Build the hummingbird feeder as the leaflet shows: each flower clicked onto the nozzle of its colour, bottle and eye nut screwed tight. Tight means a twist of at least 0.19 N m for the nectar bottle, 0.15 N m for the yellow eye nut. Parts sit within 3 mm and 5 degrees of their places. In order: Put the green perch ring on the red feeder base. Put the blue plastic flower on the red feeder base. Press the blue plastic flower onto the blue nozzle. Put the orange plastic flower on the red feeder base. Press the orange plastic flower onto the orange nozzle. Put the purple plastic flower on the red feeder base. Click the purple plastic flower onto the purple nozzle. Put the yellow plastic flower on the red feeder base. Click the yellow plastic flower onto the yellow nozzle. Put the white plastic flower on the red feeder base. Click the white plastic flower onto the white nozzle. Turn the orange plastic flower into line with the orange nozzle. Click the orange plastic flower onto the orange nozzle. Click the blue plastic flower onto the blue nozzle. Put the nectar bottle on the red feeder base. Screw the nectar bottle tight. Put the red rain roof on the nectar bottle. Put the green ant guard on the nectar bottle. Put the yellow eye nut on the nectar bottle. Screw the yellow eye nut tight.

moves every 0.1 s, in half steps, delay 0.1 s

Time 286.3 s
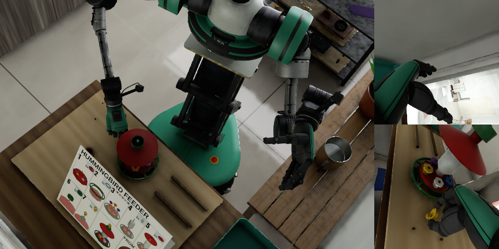C564 R476894429500600499524499403013t515526624i515565625m506544572r490540564l479539558e453814529 L577741340412490453458469585096t515512623i521394624m504394625r487393622l472396602e616821403

R449458485502472498500m500500497r500500497
R428468479502458496500m500500497r500500497l500500498
R416468472503448494500m500500497r500501497l500500498
R419462470502442496500
R437444470498440498500m500500497r500501498l500501498
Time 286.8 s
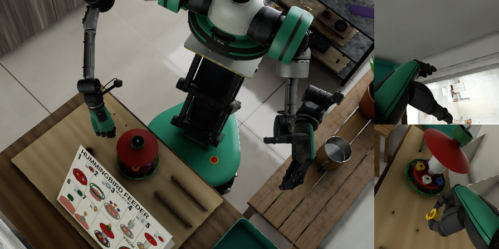C564 R459884424502600502555500417013t515526624i515565625m506544567r490540559l479540554e451812519 L577741340412490453458469585096t515512623i521394624m504394625r487393622l472396602e616821403

R460430474496440502500
R488416479493442505500
R514406483491444507500m500501498r500501499l500501499
R532402485489446507500
R542404484489448507500
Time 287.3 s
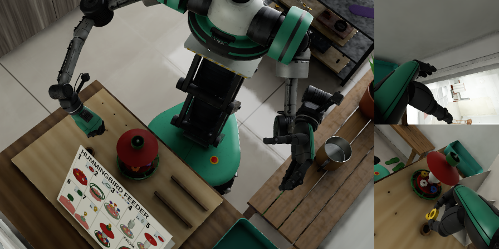C564 R453866418500600497587499451013t515526624i515565625m506544564r490541557l478541552e451809508 L577741340412490453458469585096t515512623i521394624m504394625r487393622l472396602e616821403

R552414481491446505500t502515496r499501499
R561424476496444502500e508478440
R573442469500440500500e518480421
R584456464504440500500e531484407
R590470461508440501500e544486398
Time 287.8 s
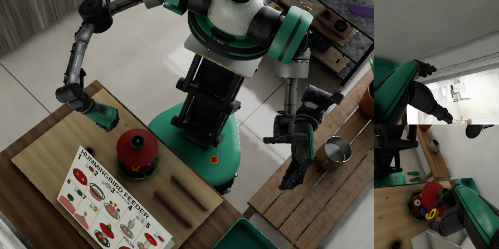C564 R470844411501600490600500506014t515526624i515565625m506545563r490542556l478542551e455803490 L577741340412490453458469585096t515512623i521394624m504394625r487393622l472396602e616821403

R592478459512442503500e557482395
R584486464512448505500e560480405
R571488471508456505500e552470425
R544492482504472502500e533474455
R517496494
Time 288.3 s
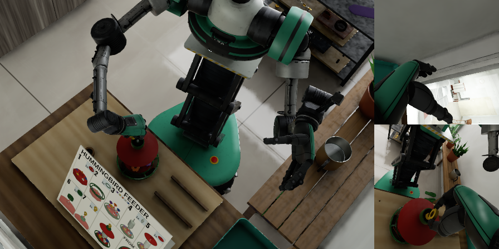C564 R491839403500600499586500550014t515526624i515565625m506545563r490542556l478542551e467797468 L577741340412490453458469585096t515512623i521394624m504394625r487393622l472396602e616821403

hold
hold
hold
hold
R504512500
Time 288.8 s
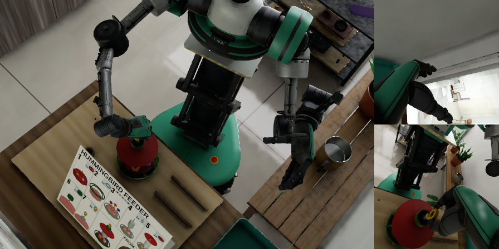C564 R492839402500600499585500552014t515526624i515565625m506545563r490542556l478542551e468797468 L577741340412490453458469585096t515512623i521394624m504394625r487393622l472396602e616821403

R504524500500500502500
R502528500
R500520500
R500512500
hold
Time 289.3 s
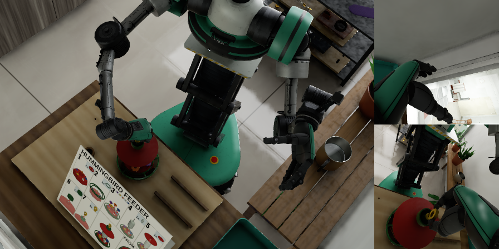C564 R492844402500600499585501552014t515526624i515565625m506545563r490542556l478542551e468799468 L577741340412490453458469585096t515512623i521394624m504394625r487393622l472396602e616821403

hold
hold
R500504500500548500500
R500504498500596500500e444522575
R498504500498618500500
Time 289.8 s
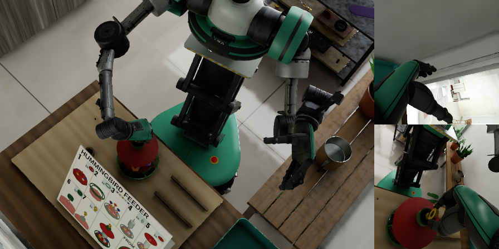C564 R492844402499600499595502532014t515526624i515565625m506545563r490542556l478542551e463801475 L577741340412490453458469585096t515512623i521394624m504394625r487393622l472396602e616821403

R500502500498618500500
R500502498498618498500e452506598
R500504496498618498500
R500504498498614498500
R500504500498608498500
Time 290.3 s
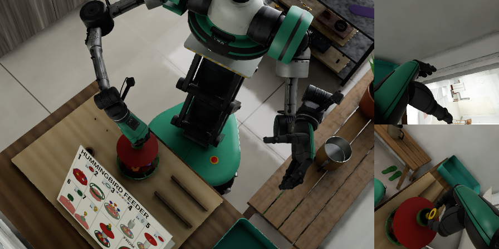C564 R492844402498600500574501433014t515526624i515565625m506545563r490542556l478542551e451802498 L577741340412490453458469586096t515512623i521394624m504394625r487393622l472396602e616821403

R498502498498604498500
R498504498500602500500
R500504498500606500500
R500504498500612500500
R498504498498618502500
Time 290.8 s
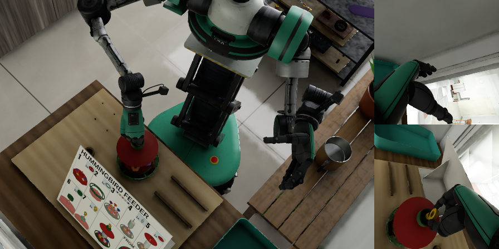C564 R492844402501600501490501401014t514526624i515565625m506545562r490542556l478542551e452803498 L577741340412490453458469585096t515512623i521394624m504394625r487393622l472396602e616821403

R498502500500620502500
R498502500500620502500
R498504500502620502500
R502504500502612502500e551484411
R502504500502598502500e528418418
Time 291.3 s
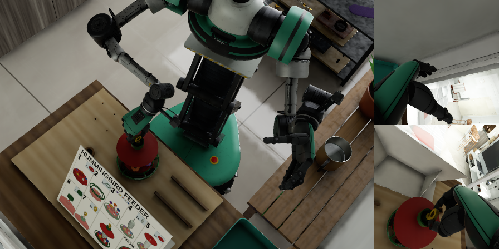C564 R492845402503600500408503461014t514526624i515565625m506545562r490542556l478542551e464808477 L577741340412490453458469585096t515512623i521394624m504394625r487393622l472396602e616820403

R498502502502588502500e523390428
R496500502502592502500e532394439
R498500502502606500500e548414440
R500500502502590500500e545444454
R500500500502548502500
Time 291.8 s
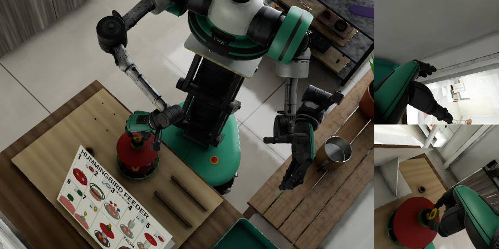C564 R492845402502600499411502545014t514526624i515566625m506545562r490542556l478542551e472785462 L577741340412490453458469585096t515512623i521394624m504394625r487393622l472396602e616820403

R498502500500514500500
hold
R500502502500500500500
hold
hold
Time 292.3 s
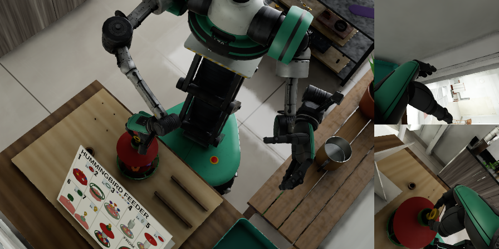C564 R492845402502600499417502555014t514526624i515565625m506545562r490542556l478542551e473784462 L577741340412490453458469585096t515512623i521394624m504394625r487393622l472396602e616821403

Rt501508499i501492498
Rt499500500i500499500e500490500
Rt500499500i500501500
Rt500499500i500502500
R500500500t500499500i500502500
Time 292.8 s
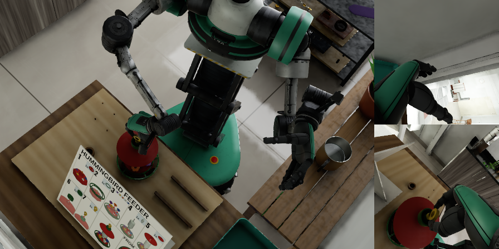C564 R492845402502600499417502555017t514524624i515567626m506545562r490542556l478542551e473783461 L577741340412490453458469585096t515512623i521394624m504394625r487393622l472396602e616821403

Rt500498500i500503500
Rt500497500
hold
Rt501500500i500502500m500499505r500500503l501498502
Ri500501500m500498507r500499504l500499502
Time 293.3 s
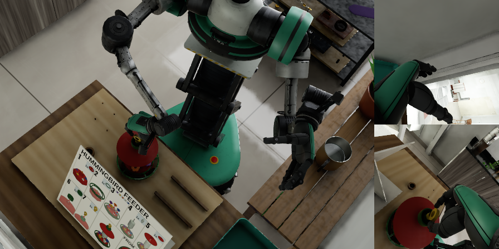C564 R492845402501600499417502555021t514522624i515571626m506545564r490542557l478541552e473783461 L577741340412490453458469585096t515512623i521394624m504394625r487393622l472396602e616821403

Rm500499508r500500505l501498505
R500498500m500500506r500500504l500500504e502488498
R500492500500496500500m500500502r500500503l500499502e502478498
R500484498500490500500m500500502r500500502l500500502e500472502
R502480498500466500500m500500502r500500502e495452508
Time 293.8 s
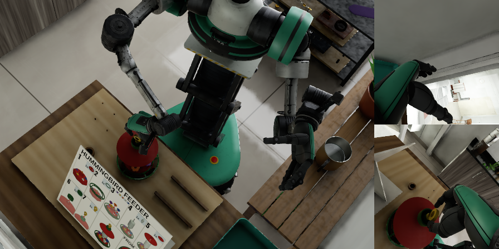C564 R492844402501600499416502554020t514522624i515571626m506543572r490542563l478540556e473781461 L577741340412490453458469585096t515512623i521394624m504394625r487393622l472396602e616821403

R500478498500432502500l501500502e484430524
R500480500500404502500e468440539
R500488502500390500500r500499501e452460556
R500492502500384500500l500500501e439478572
R500498502500380500500
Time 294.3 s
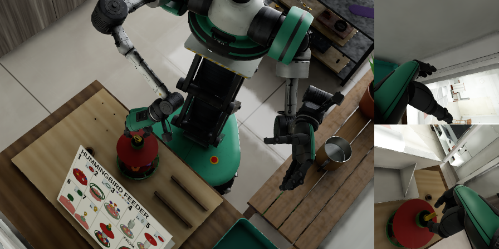C564 R492840402501600500404501471020t514522624i515571626m506543574r490541565l479539559e464767473 L577741340412490453458469585096t515512623i521394624m504394625r487393622l472396602e616820403

R500498502500404500500r500499501
R500498502498452500500
hold
R502500498
hold
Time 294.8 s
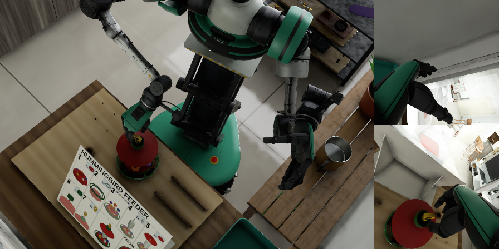C564 R492840402500600499425500434020t514522624i515571626m506543574r490540566l478539559e457767482 L577741340412490453458469585096t515512623i521394624m504394625r487393622l472396602e616821403

R500500500500500500500
R500500500500492500500t501503500i500496500
R498502502500454498500t501505500i500494500
R498502502500414498500i500494500e465504569
R498500502500392500500t500504500i500495499
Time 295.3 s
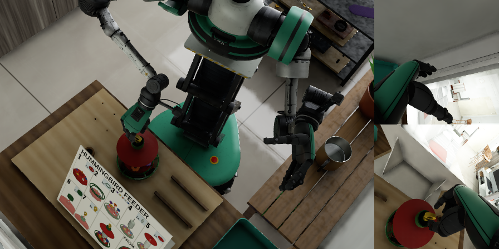C564 R492840402501600500449501414013t515527624i515566626m506543574r490540566l478539559e453768489 L577741340412490453458469585096t515512623i521394624m504394625r487393622l472396602e616821403

R500500502500390500500t500501500e473500568
R500498502498402498500i500499500
R500496498498418498500t500502500i500498500e491498527
R498498498498424498500t500509498i501492498m500500499r500500498l501500499
R498498496498426498500t499500500i500499500m500500501r501500500l501500500
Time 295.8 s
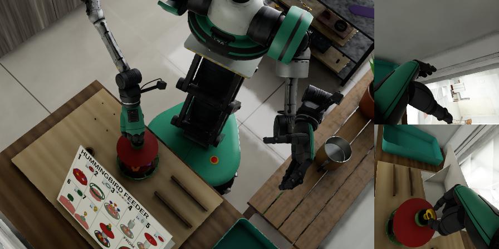C564 R492840402500600501530501405007t515531624i516561625m506543573r490540566l478539559e450769499 L577741340412490453458469585096t515512623i521394624m504394625r487393622l472396602e616820403

R498500498498426498500t500499501i500503501r500500501e493556493
R500498500498422498500t500497501r500500501e498568484
R500500502500410500500e508568463
R500500500500396500500
R502502500500388498500
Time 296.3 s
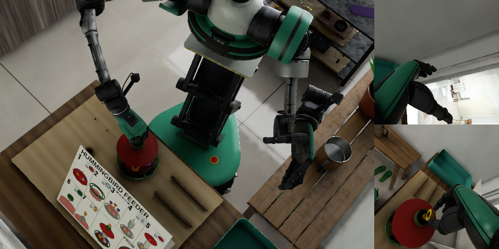C564 R492840402500600500588500453009t515530624i516564626m506543575r490540566l479539559e451783492 L577741340412490453458469585096t515512623i521394624m504394625r487393622l472396602e616820403

R502500498500386498500
R502502498500384500500e560506401
R502506500500388502500
R500512500500428502500
R500520502502482502500
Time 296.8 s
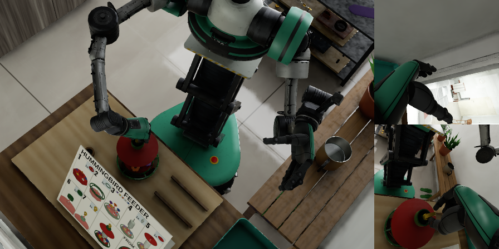C564 R492841402502600499591499542009t515530624i516564626m506543575r490540566l479539559e464787470 L577741340412490453458469585096t515512623i521394624m504394625r487393622l472396602e616821403

R498520502502542502500
R496512502502588502500e449498567
R496502502500612502500e436488596
R498498502500618502500i499500500
R500498500498614500500
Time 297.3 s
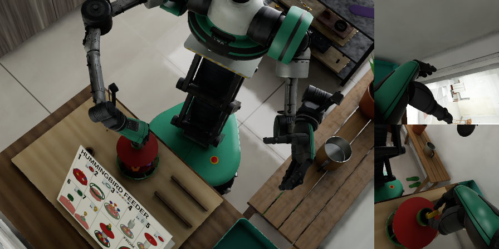C564 R492844402500600500598500482009t515530624i516565626m506543575r490540566l479539559e456787482 L577741340412490453458469586096t515512623i521394624m504394625r487393622l472396602e616820403

R500496498498606500500e468468577
R502498500498596500500i500498499
R502498500498586500500
R502498500498580498500
R500498500498580500500t501501500
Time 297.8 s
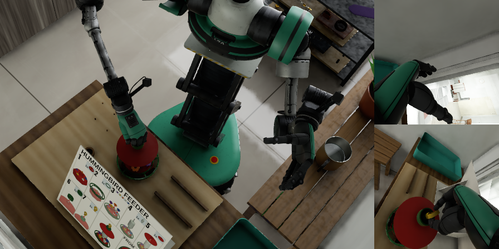C564 R492844402501600500543500410009t515529624i515564625m506543575r490540566l479539559e448779499 L577741340412490453458469585096t515512623i521394624m504394625r487393622l472396602e616821403

R500498500500580500500
R502498500500580500500
R502500500500590500500
R500500500500604502500
R500500500500614502500e532502421
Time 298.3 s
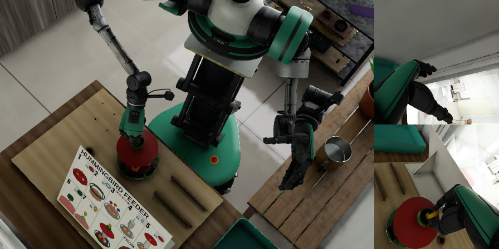C564 R492844402502600500466501406009t515529625i515564625m506543575r490540566l479539559e450778494 L577741340412490453458469585096t515512623i521394624m504394625r487393622l472396602e616820403

R500498500500618502500
R500498500502618502500t501502500e554506403
R502500500504618500500
R502500500502600502500
R502500502502566502500t502502499e537512453
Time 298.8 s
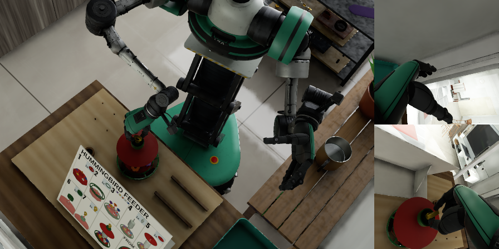C564 R492844402502600499404501473009t515529625i515564625m506543575r490540566l479539559e460780476 L577741340412490453458469585096t515512623i521394624m504394625r487393622l472396602e616821403

R502498502502506500500
R500496502502438500500
R498490502502394500500
R500484502502380500500
R500482502500376498500t499500500i500501500
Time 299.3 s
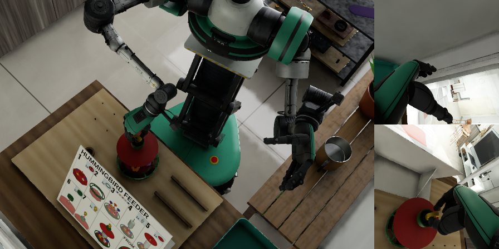C564 R492843402501600500425501434007t516531624i515563625m506543575r490540566l479539559e455779483 L577741340412490453458469586096t515512623i521394624m504394625r487393622l472396602e616821403

R502484502500376498500t499499500e456494598
R500488500498384500500e470492579
R500492500498398498500
R500498500498410498500
R500496498498414498500
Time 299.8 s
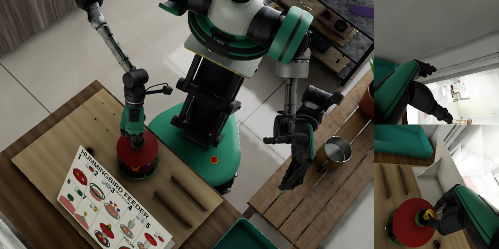C564 R492840402500600500513500401008t516530624i515564625m506543575r490540566l479539559e448778500 L577741340412490453458469585096t515512623i521394624m504394625r487393622l472396602e616821403

R498500498498416498500
R498498498498418498500
R500500500500412498500
R502500500500404498500
R502500500500396498500
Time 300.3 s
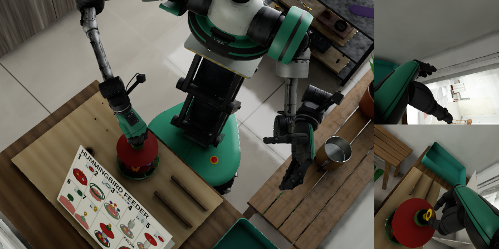C564 R492840402499600499580500440009t516530624i515564625m506543575r490540566l479539559e449784495 L577741340412490453458469585096t515512623i521394624m504394625r487393622l472396602e616821403

R502500500500388498500
R502500500502380498500e554512399
R502500500502376500500
R502498500500390500500
R502498500502436500500
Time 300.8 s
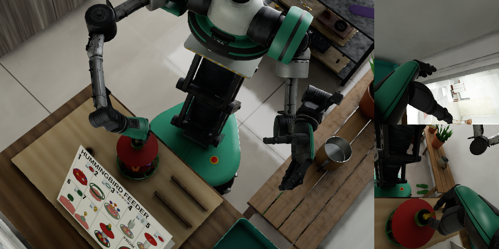C564 R492840402501600498593499538009t516530624i515564625m506543575r490540566l479539559e463788472 L577741340412490453458469585096t515512623i521394624m504394625r487393622l472396602e616820403

hold
hold
hold
hold
R502506500
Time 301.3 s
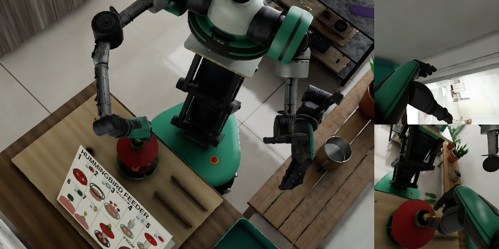C564 R492840402501600500589500546009t516530624i515564625m506543575r490540566l479539559e465788469 L577741340412490453458469585096t515512623i521394624m504394625r487393622l472396602e616821403

R502512498
R500518500500506502500
R498518500500520502500e489502513
R498514502500558500500e461498548
R498506500498596500500
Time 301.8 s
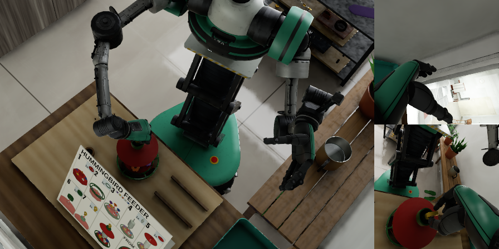C564 R492844402499600500596501528009t516530624i515564625m506543575r490540566l479539559e462789473 L577741340412490453458469585096t515512623i521394624m504394625r487393622l472396602e616820403

R498500502498614500500
R498496502498616500500
R500498502498610498500t500504499i500496499m500500499e459482584
R500498500498604498500t501510497i501490497m500500497r500500497l500500498
R500496498498596500500t502516495i502484495
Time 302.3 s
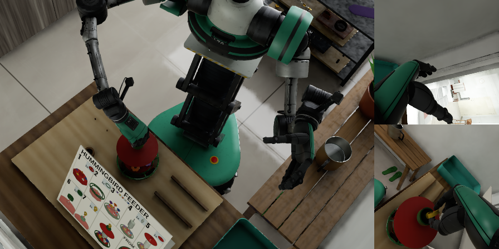C564 R492844402500600501576501435005t515532623i516562624m506543573r490540565l479539559e449786495 L577741340412490453458469585096t515512623i521394624m504394625r487393622l472396602e616820403

R502498500498586500500t502514496m500500497r500500497l501500497e488468535
R502498500496582500500t502509498i502491497m500500497r500500497
R500496500498582500500t501505499i500496499m500500497r500500497l501500498
R502494500498582500500t501501500i500500501m500500497r500500497l500500498
R502496500498584502500t501499501i499502501m500500497r500500497l500500498
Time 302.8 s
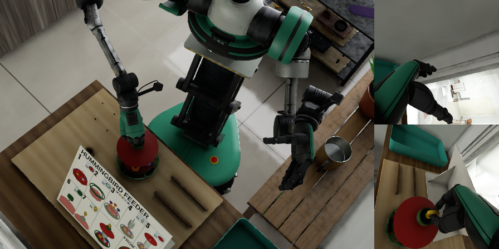C564 R492845402501600500511500401000t515539622i516556623m507544569r490540561l479540555e448780500 L577741340412490453458469585096t515512623i521394624m504394625r487393622l472396602e616820403

R502498498500596502500t502498501i500502501m500500497l500500498
R500498498500610500500m500501498r500501499l500501499
R500498498500618502500t502499501i499502501m500501500r500502500l500501500
R500498498500620502500t501499501m500500502r500501502l500500502e548508402
R500498498502618502500m500499503r500500503
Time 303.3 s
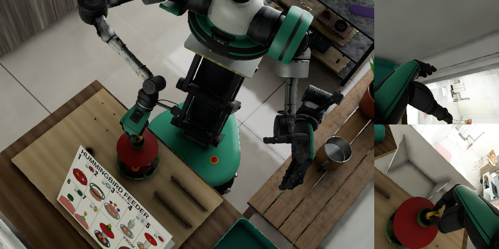C564 R492844402502600499424501435001t514535624i516559625m507544567r490541559l479540554e455783483 L577741340412490453458469585096t515512623i521394624m504394625r487393622l472396602e616820403

R500498500502614502500t501500500i500501500m500499503l500499502
R502500502504586502500m500500503r500500502l500500502
R502500502504546502500r500500502
R500498502502478500500t502500500m499500502l501500502
R500494502502418500500
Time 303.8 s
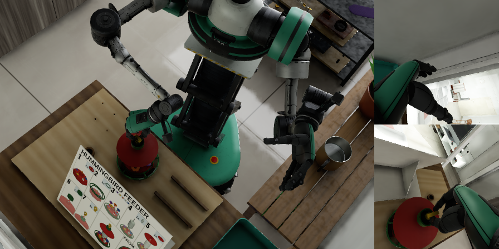C564 R492844402501600499402501482003t514534624i516560625m507544571r491541563l479540557e462786472 L577741340412490453458469585096t515512623i521394624m504394625r487393622l472396602e616821403

R500488502500384500500t501500500r500500501
R500482502500376500500t500495500i499504500m500500502r499500502l500500502e444476595
R500482502500376500500e452480598
R502484500500378500500t500497500m500500502r500500502e463490591
R500490500498388498500e475496574
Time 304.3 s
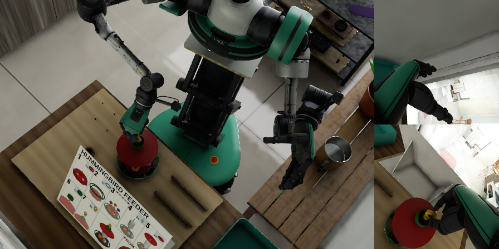C564 R492841402500600501469501405009t515530624i515563625m506543573r490541566l479540559e450782495 L577741340412490453458469585096t515512623i521394624m504394625r487393622l472396602e616821403

R498494500498402498500m500500501
R498498500498410498500
R500498498500412498500
R500498498500414498500
R500498498500412498500
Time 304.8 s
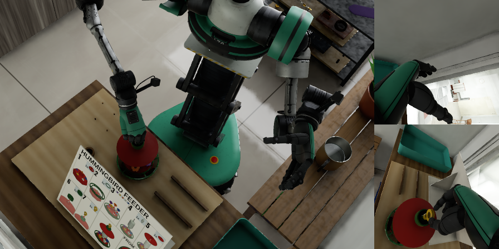C564 R492840402499600500550500413009t515530624i515564625m506543574r490541566l479540560e448783500 L577741340412490453458469585096t515512623i521394624m504394625r487393622l472396602e616821403

R500500498500404498500e516556457
R502500500500396498500
R502502502500388498500
R500498500500380498500
R502502500502376498500
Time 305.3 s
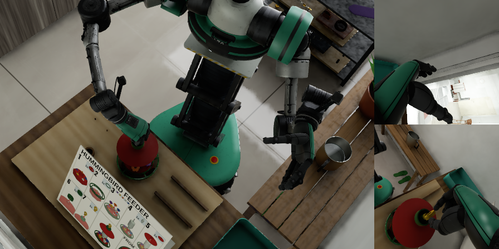C564 R492840402500600499600500491009t515530624i515564625m506543574r490541566l479540560e455793483 L577741340412490453458469585096t515512623i521394624m504394625r487393622l472396602e616820403

R504506500502382500500e570492398
R504514500502428500500
R500520500502486502500
R496518502502548502500
R496508502500592502500
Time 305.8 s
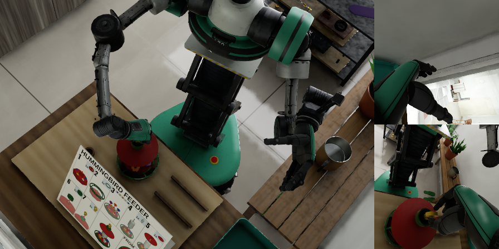C564 R492844402500600500595500530009t515530624i515564625m506543574r490541566l479540560e463794473 L578741340412490453458469585096t515512623i521394624m504394625r487393622l472396602e616821403

R498502502500614502500e436500598
R500498502500618500500
R500498500498614500500
R500498500498608500500
R502498500498598500500e476474562
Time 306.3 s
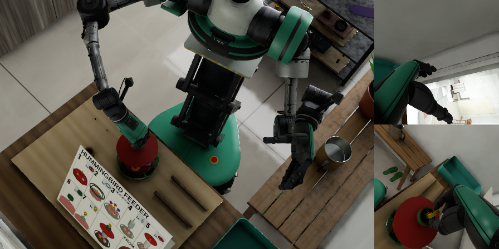C564 R492845402499600500577501436009t515530624i515564625m506543574r490541566l479540560e450792496 L577741340412490453458469586096t515512623i521394624m504394625r487393622l472396602e616821403

R500498500498590498500
R500498500498586500500
R500498500498586500500e497480508
R502498500498588500500i500499501
R502498500500594500500
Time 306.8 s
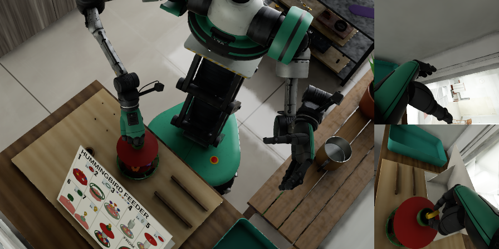C564 R492844402500600500516500401009t515529624i515564625m506543574r490541566l479540560e448788501 L577741340412490453458469585096t515512623i521394624m504394625r487393622l472396602e616821403

R500502500500604500500t501501500
R500500498500614502500e528508424
R500500498500618502500
R500500498502618502500t502501500i500499499e550512402
R502500500502618500500
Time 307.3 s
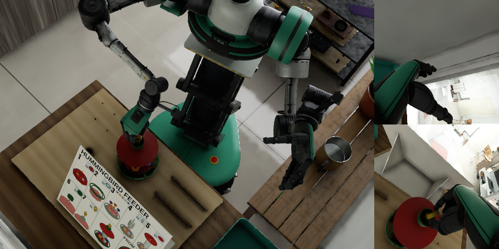C564 R492845402501600499420500440009t514529624i515563626m506543574r490541566l479540560e455790483 L577741340412490453458469585096t515512623i521394624m504394625r487393622l472396602e616821403

R502500502502608502500e556498417
R502500502502576502500e542480442
R500498500504528502500
R500496500504458500500
R500492502502404498500e452476564
